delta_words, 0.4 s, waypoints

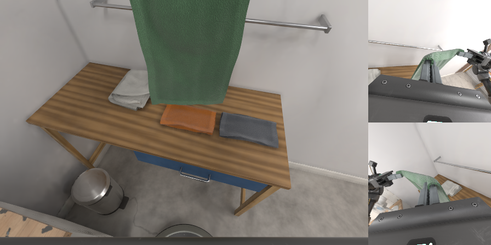R 118 47 417, -75 21 63, 66 23 71, 3. L -110 47 418, 74 21 64, 67 -23 -70, 3. Base. Head 0 52. Camera 1521, 0 79 61, 100 0 0

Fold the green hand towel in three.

R left 1 up 1 away 1 cw 1 close 1 L left 1 away 1 cw 1 close 2 B500500387
